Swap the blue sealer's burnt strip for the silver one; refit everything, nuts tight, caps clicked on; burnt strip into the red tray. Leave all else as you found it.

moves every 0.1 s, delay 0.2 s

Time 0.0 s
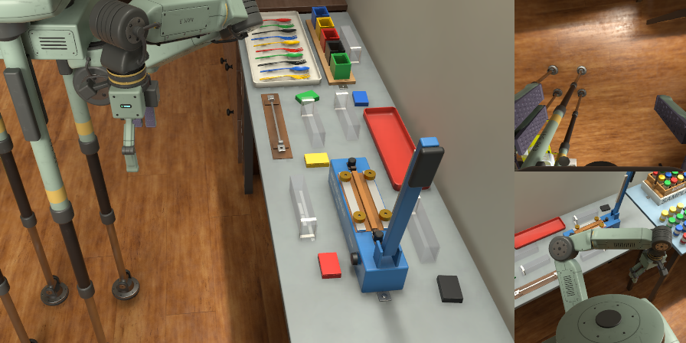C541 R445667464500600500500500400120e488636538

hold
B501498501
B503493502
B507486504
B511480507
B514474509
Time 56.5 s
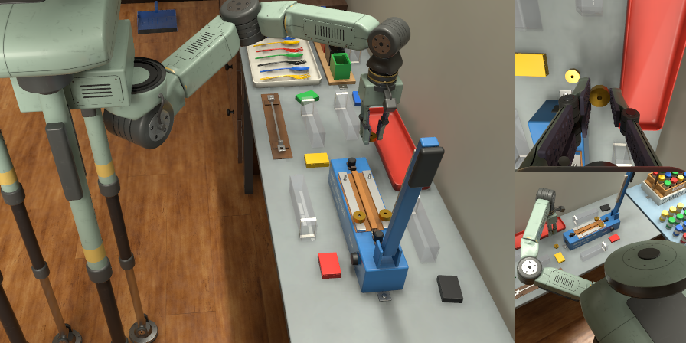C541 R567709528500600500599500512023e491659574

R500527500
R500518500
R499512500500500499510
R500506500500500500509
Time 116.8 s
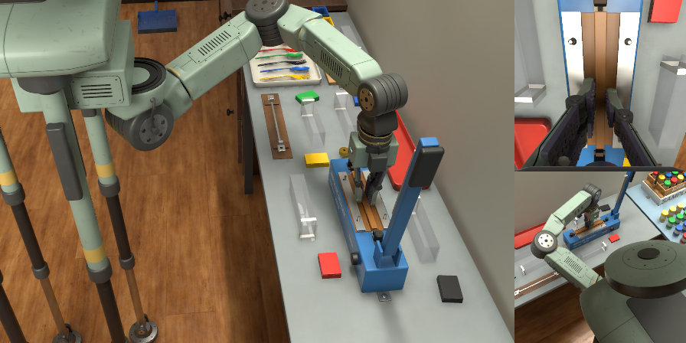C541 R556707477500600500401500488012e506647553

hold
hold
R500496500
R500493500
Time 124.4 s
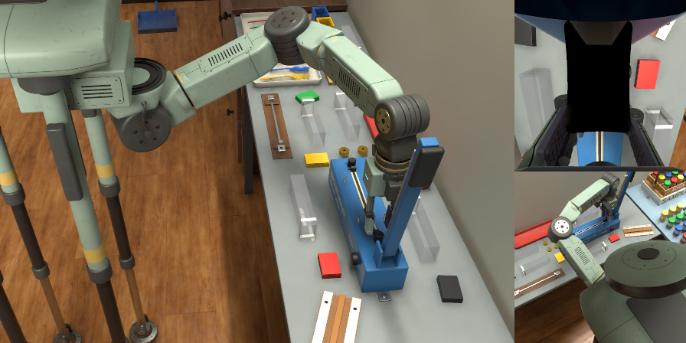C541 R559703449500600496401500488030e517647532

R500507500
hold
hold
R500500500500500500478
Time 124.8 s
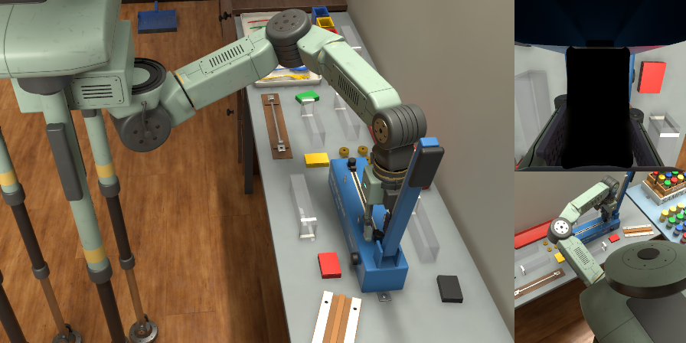C541 R559706449500600496401500488030e517648532

hold
hold
hold
hold
hold
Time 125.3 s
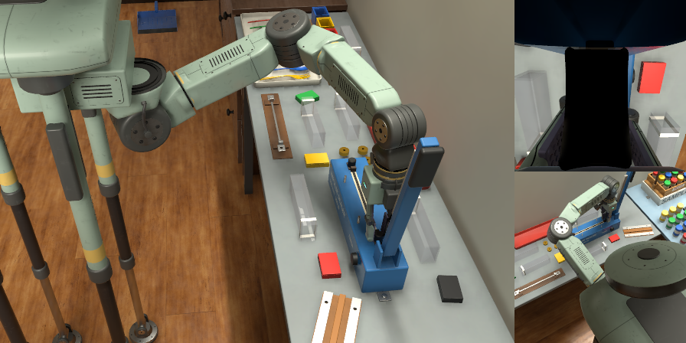C541 R559706449500600496401500488018e517648532

hold
hold
hold
hold
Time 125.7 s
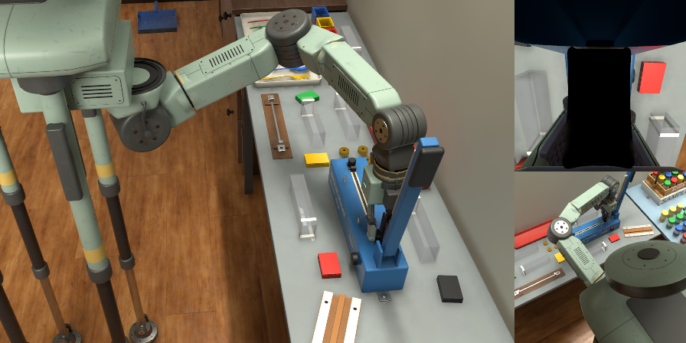C541 R559707449500600496401500488016e517648532

R500496500
R500493500
R500488500
R500484500
R499489500
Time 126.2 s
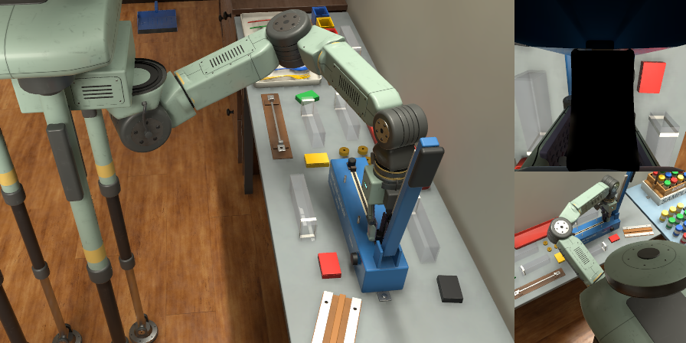C541 R559704449500600496401500488016e517647532

R500494500
R500496500
hold
hold
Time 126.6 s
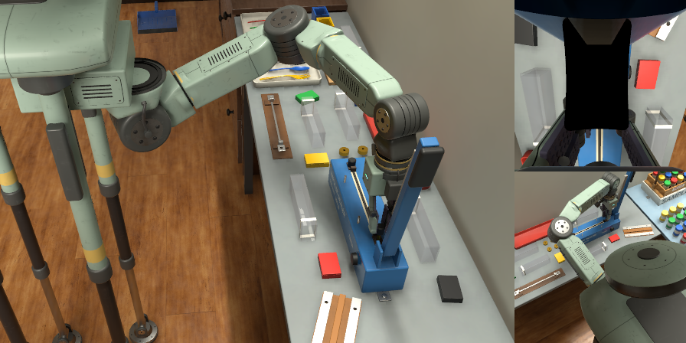C541 R559701449500600496401500488016e516645532

hold
R500494500
R498487503500501500500
R492485512500502500500
R486488524500502500500
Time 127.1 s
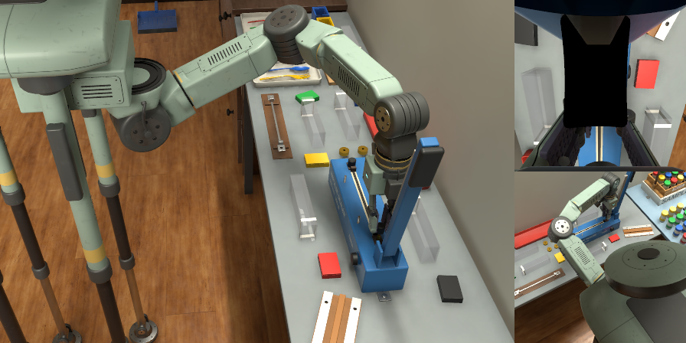C541 R559699449500600496401500489016e516644532

R478495536500504500500
R473502544500505501500e478502545
R471505548500505501500e474506548
R471505549500505501500e471506545
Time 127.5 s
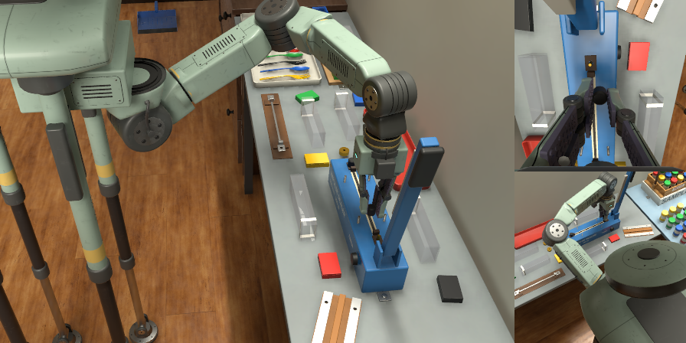C541 R553695459501600496400501492016e511642541

R470506549501506501500e467507545
R470505549501506501500e464509543
R470505548500505501500e461511540
R470506549500505501500e457513539
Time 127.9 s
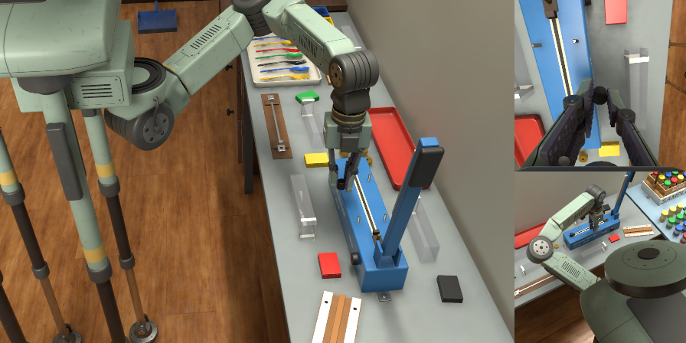C541 R539697482501600496400501501016e494645566

R470506548501505501500e457515535
R470507548501506501500
R475516542500505501500
R479527534500504501500
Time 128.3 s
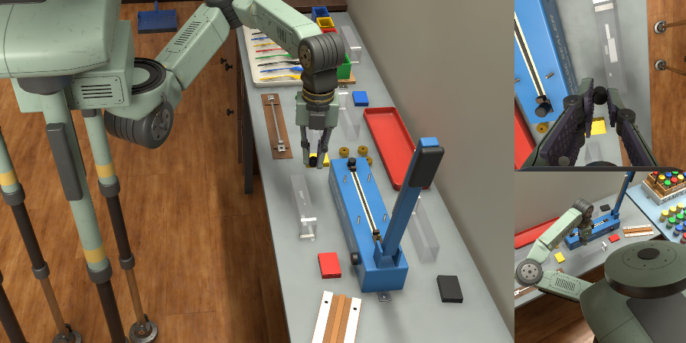C541 R528699500501600496400501508016e480650578

R487537521
R494542509
R499538502e500518504
R500529500e501515503
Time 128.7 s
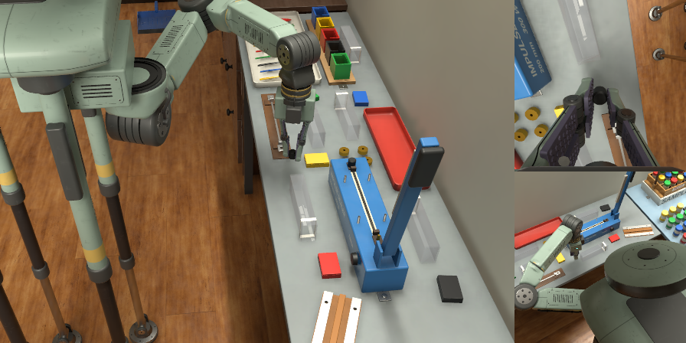C541 R519710514500600495401500513016e464659588

R500519500e501512502
R500514500500500500510e501508501
R500507500
hold
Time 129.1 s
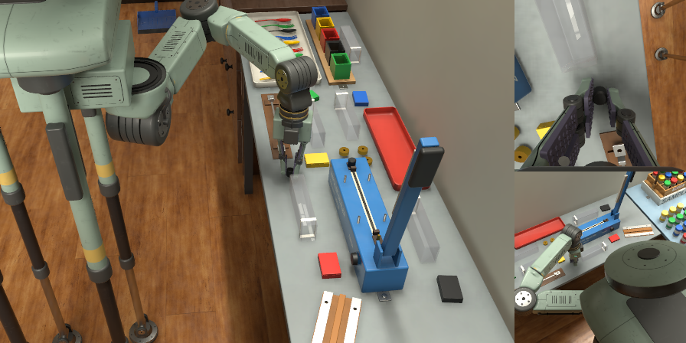C541 R519724515499600496401500513016e465667589

hold
R500500500
hold
hold
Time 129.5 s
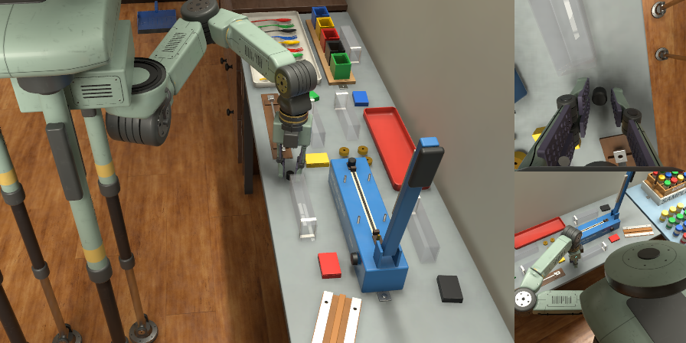C541 R519725515499600496401500513026e465667589

hold
R500494500
R500487500
R500476500
R501467500
R505460499500499500500
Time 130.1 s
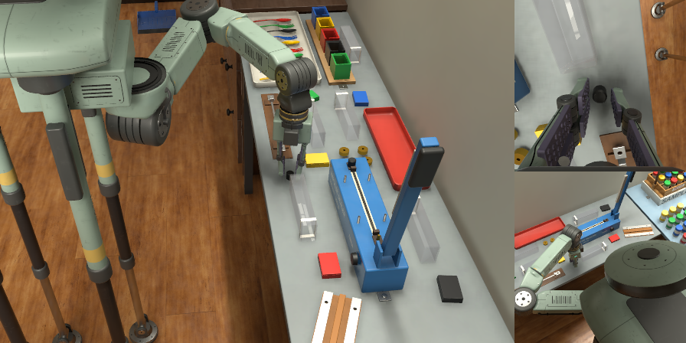C541 R519722515499600496401500513026e465665589

R511461497501498500500
R524467493501495500500e521480487
R537474490501492501504e533482481
R546483487501490501500e538484477
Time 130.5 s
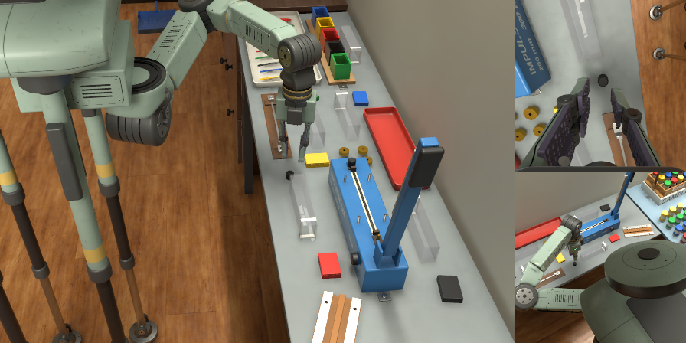C541 R522705514500600497401500511026e468655585

R549488486502490500500e539485474
R547492487502490499500e535489475
R542496489502491499500
R531507492501493499500
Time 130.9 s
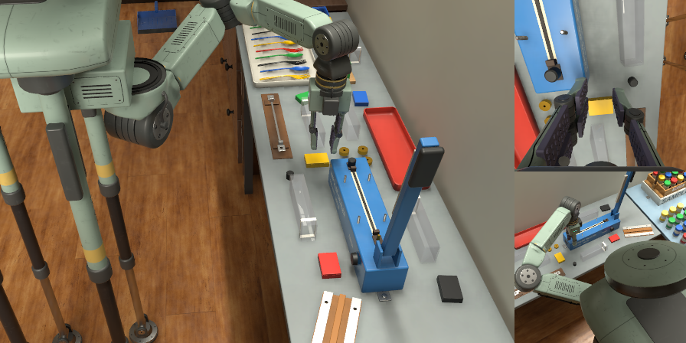C541 R539698509499600498400499499030e481650578

R517518495
R507521498500498499500
R502517500
R500514501500500499500
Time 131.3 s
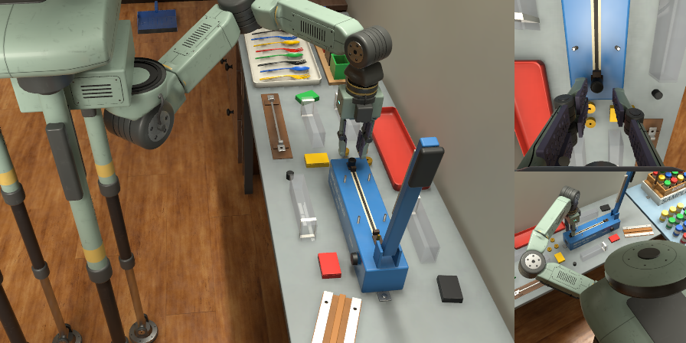C541 R552700505499600500401499489030e491649570

R499511501
R500507500
hold
R500500500
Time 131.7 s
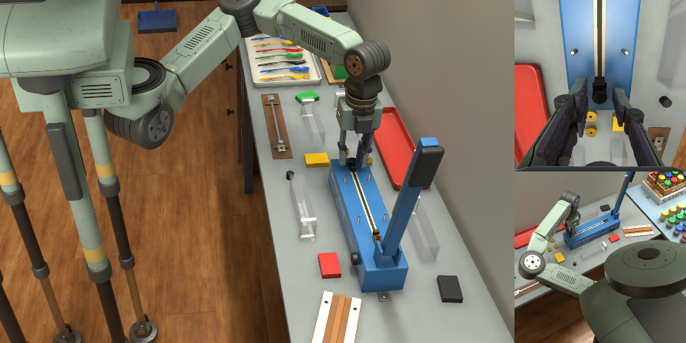C541 R552707505500600500401500489030e491652571

R500500500500500500478
hold
R500500500
hold
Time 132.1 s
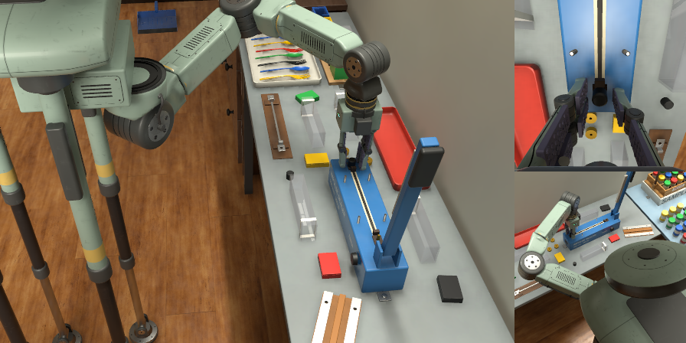C541 R552707505500600500401500489029e491652571

hold
hold
hold
hold
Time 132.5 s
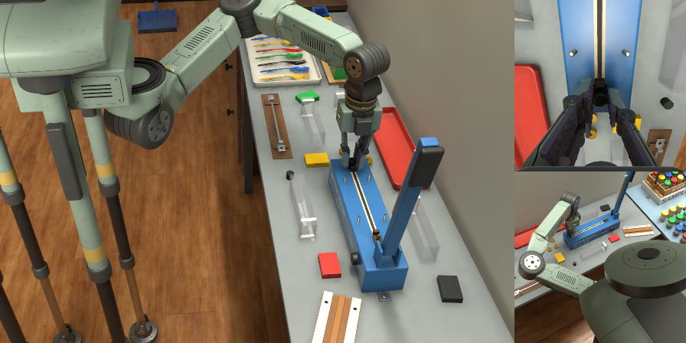C541 R552707505500600500401500489016e491652571

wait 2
R500496500
R500493500
R500488500
R500489500
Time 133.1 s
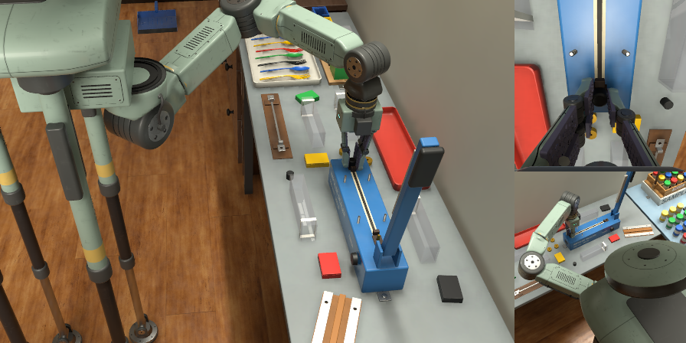C541 R552707505500600500401500489016e491652571

R500491500
R500492500
hold
hold
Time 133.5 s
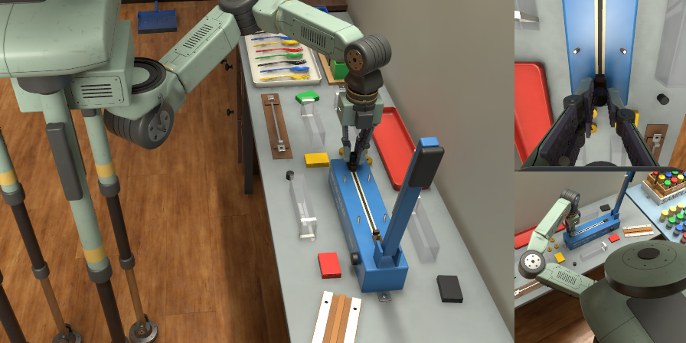C541 R552702505500600500401500489016e490649571

hold
R499494501
R497488502
R488486507500503500500
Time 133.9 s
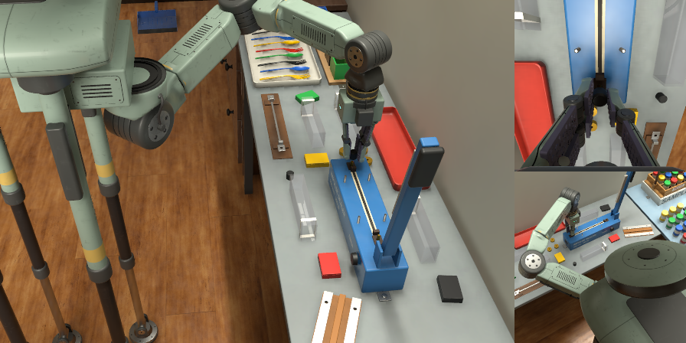C541 R552701505500600500401500489016e490649571

R477490513500505500500
R464498520500507500500e470507523
R456506524500509501500
R452511527500511501500
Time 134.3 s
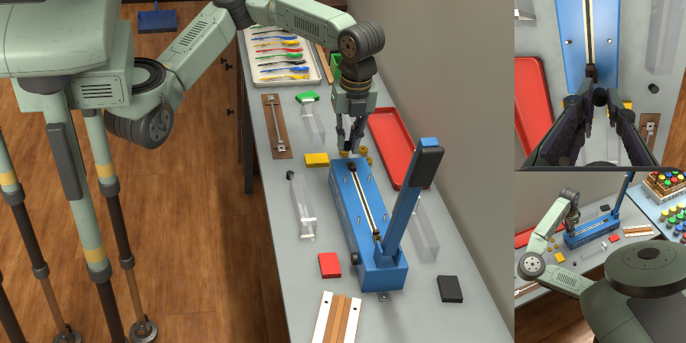C541 R547697508500600500400500492016e485647573

R454512526500510501500
R459521523500509501500
R468531518500507501500
R482539510500504501500
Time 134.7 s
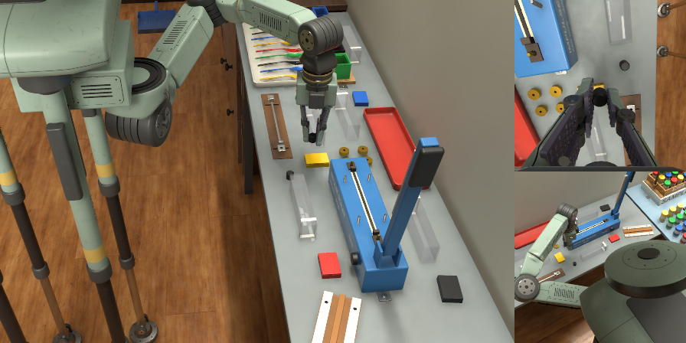C541 R526701520501600500400501508016e463655587

R492542504e494525507
R498536501e500520504
R499529500
R500520500
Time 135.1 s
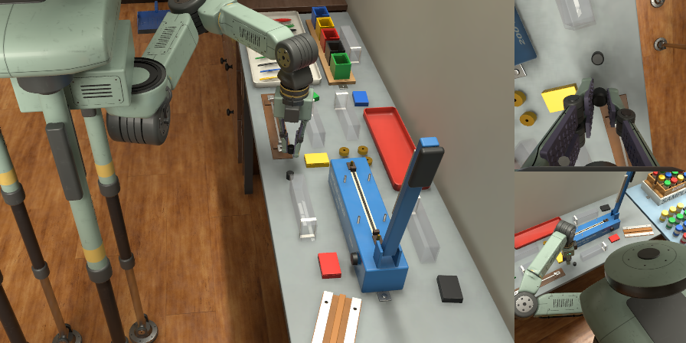C541 R519717524500600500401500513016e458665591

R500513500500501499510
R500506500
R500501500500500500500
R500500500
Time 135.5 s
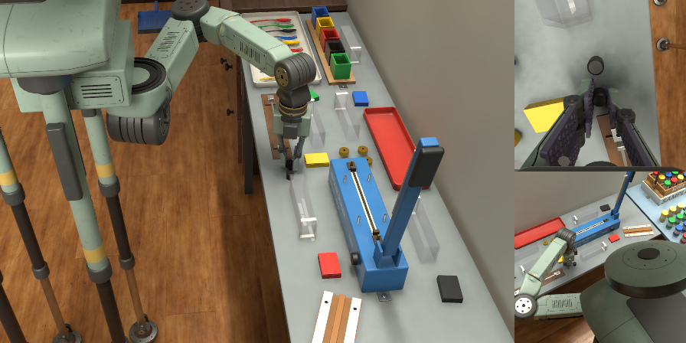C541 R519725524500600500401500514017e458667591

hold
hold
hold
R500493500
R500485500
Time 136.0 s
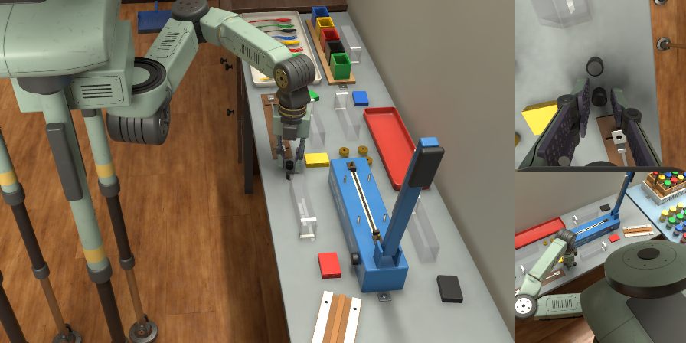C541 R519725524500600500401500514026e458667591

R500473500
R501463500
R506457496500499500500
R513459491500497500496e517479490
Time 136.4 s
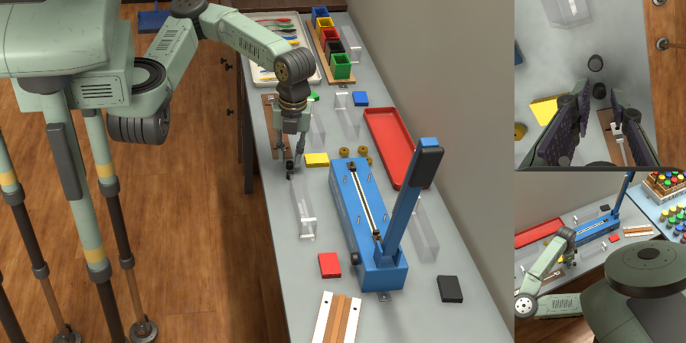C541 R519717524500600500401500514026e458662590

R526468482500494501500
R537478474500492501500
R543486469500491500500
R545490468500491499500
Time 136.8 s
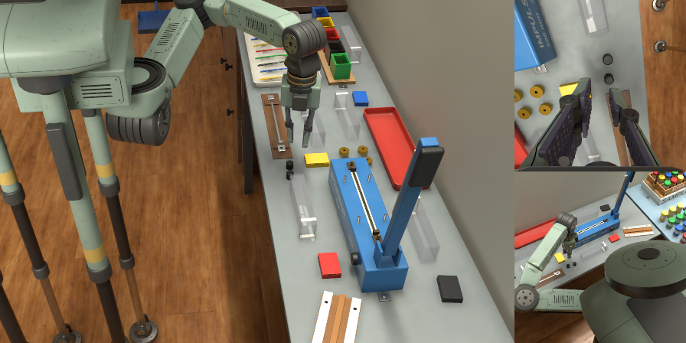C541 R525702520500600500400500509022e465655587

R546491467500491499500
R543494469500491499500e541493469
R531505477500493499500
R521516486500496499500
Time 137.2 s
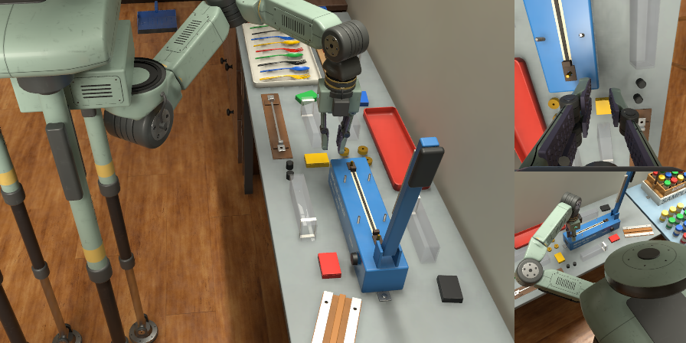C541 R544697507499600500400499496022e485647574

R511521494500498499500
R503520498
R500517500
R500513500
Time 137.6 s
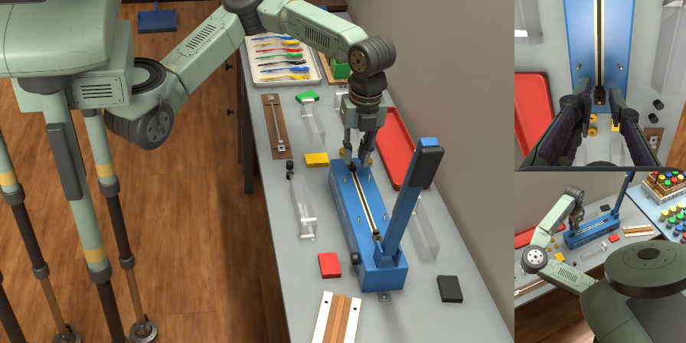C541 R553702500500600500401500489022e494648567

R500508500
hold
hold
R500500500500500500478
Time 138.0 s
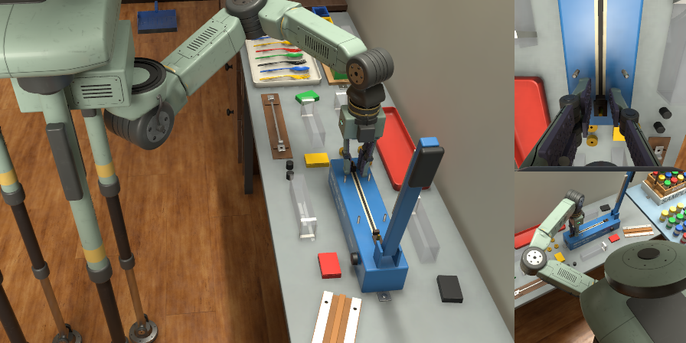C541 R553708500500600500401500489022e494651568

hold
hold
hold
hold
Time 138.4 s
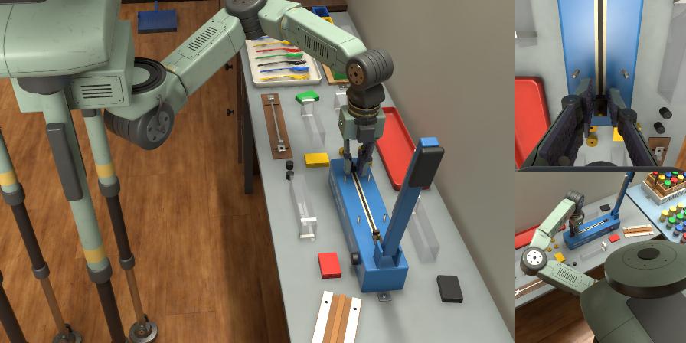C541 R553708500500600500401500489015e494651568

hold
hold
hold
R500498500499500500500
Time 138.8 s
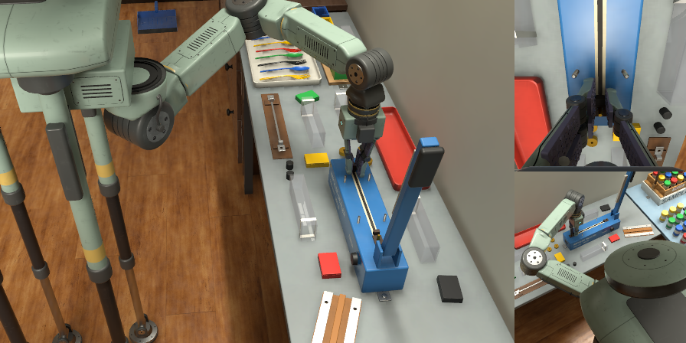C541 R553708500500600500401500489011e494651568

R500497500498500500500
R500494501497500500500
R500492500
R500490500
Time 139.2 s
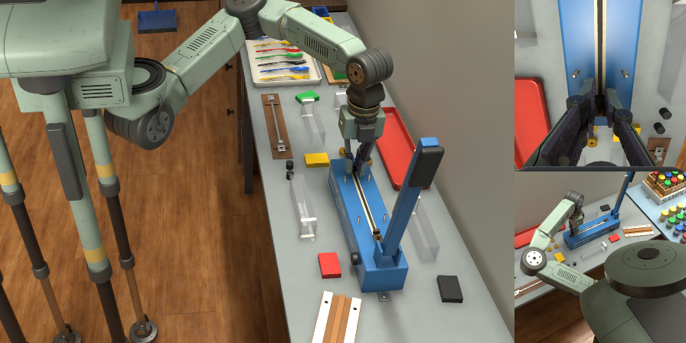C541 R553707500500600499401500489011e494651569

R500488500
R500485500
R500481500
R500484500
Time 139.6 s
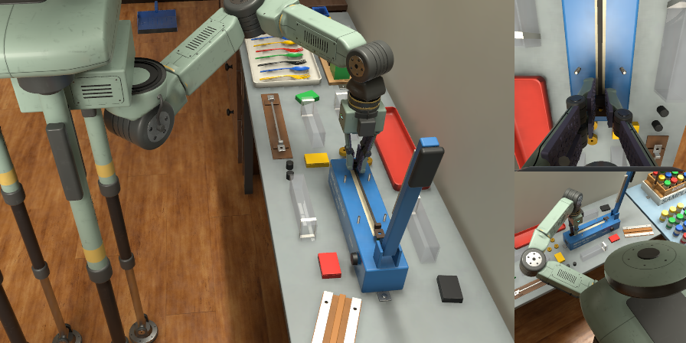C541 R553704500500600497401500489011e493650569

R500491500
hold
R500499500
hold
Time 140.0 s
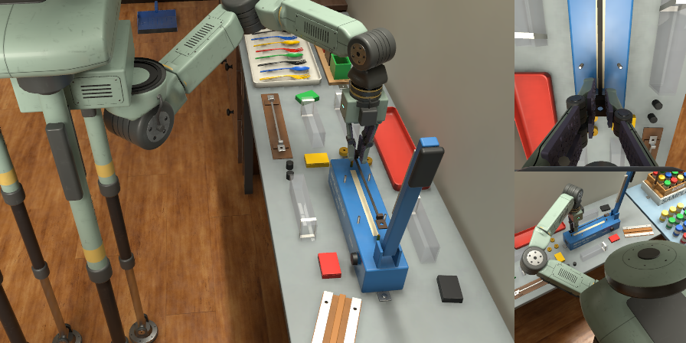C541 R553698500500600497401500489011e493647568

hold
R501496502
R502493506
R506494515
R511498526
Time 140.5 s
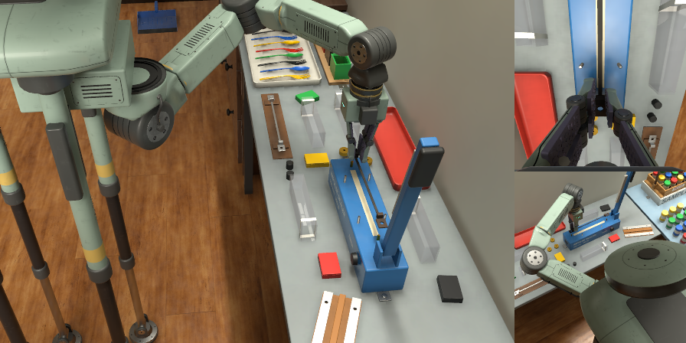C541 R554696500500600497401500489011e492647568

R516502536e494508509
R519504543501499500500e494511510
R520505547
R520505547
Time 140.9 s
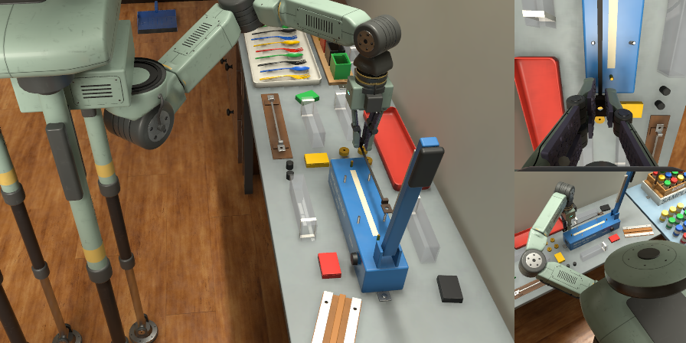C541 R558696510500600497401500489011e490648570

R521505548
R521505547
R521505548502500499500
R520505546
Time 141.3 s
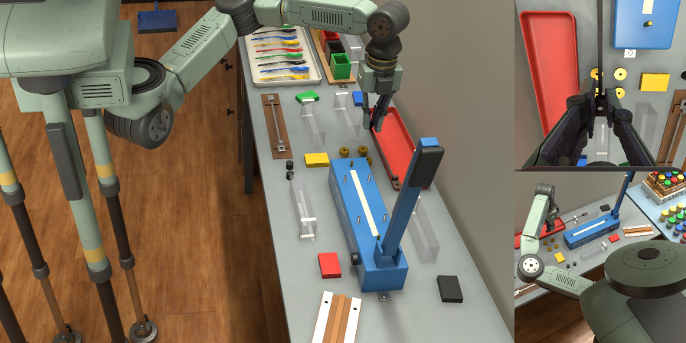C541 R566698530500600497401499488011e488652574

R520505546
R520508545501500500500
R518516540
R514525532
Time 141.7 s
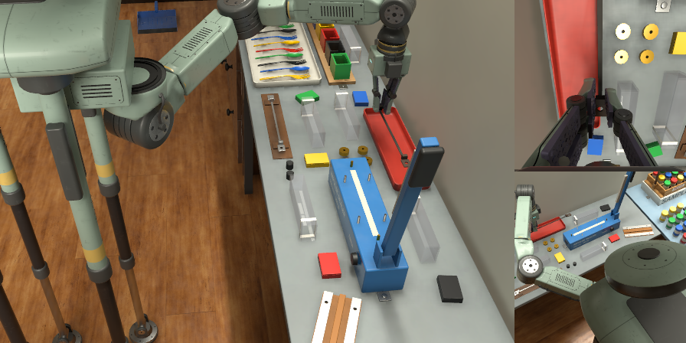C541 R576700553500600499401500488011e490655573

R508531518
R504531508
R501523502
R501514500
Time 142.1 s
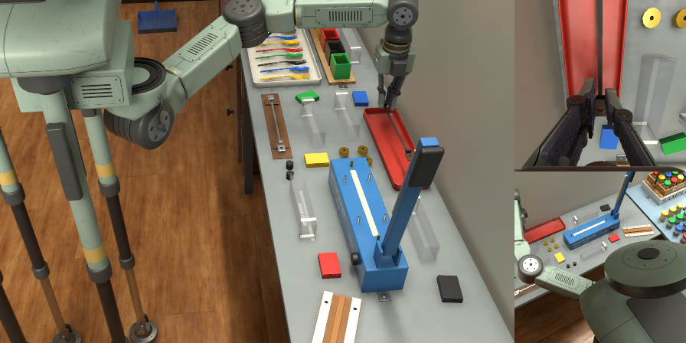C541 R581709564500600499401499488011e492660573

R500507499
hold
hold
hold
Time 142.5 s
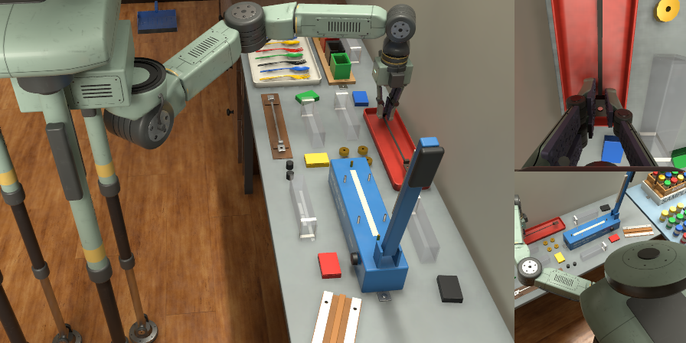C541 R582717565500600500401500488011e492663574

hold
R501504500
R501509500500501500500
R501513500
R500514500
R500512500
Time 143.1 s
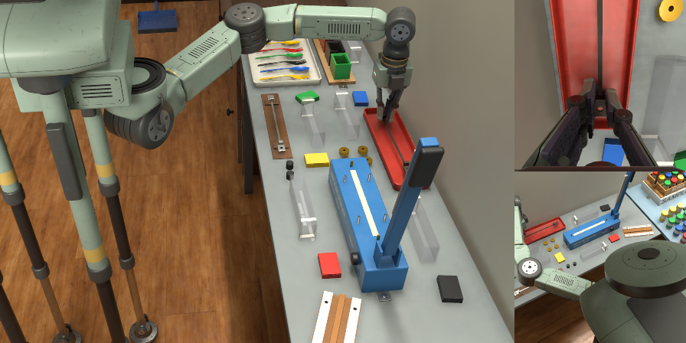C541 R582718565500600499401500489011e492664574

R500510500500500500511
R500506500
hold
hold
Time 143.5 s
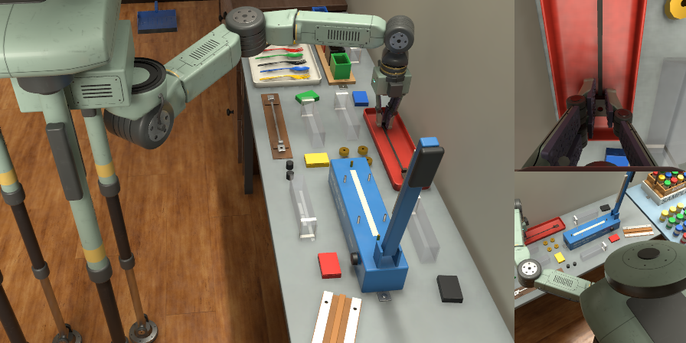C541 R582724564500600500401500489011e492667575

hold
R500500500
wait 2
R500494500
R500486500
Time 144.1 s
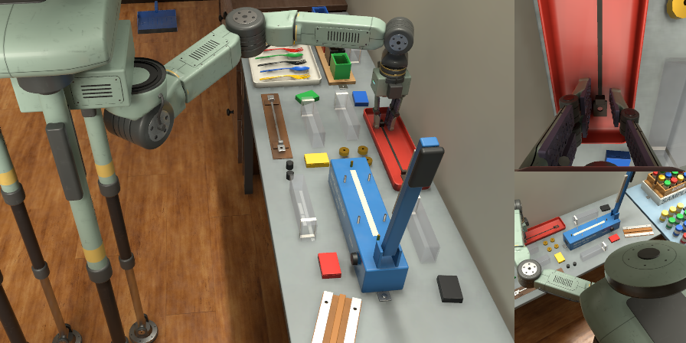C541 R582724565500600500401500489022e492667575

R500473500
R498463501
R491459503
R481463507
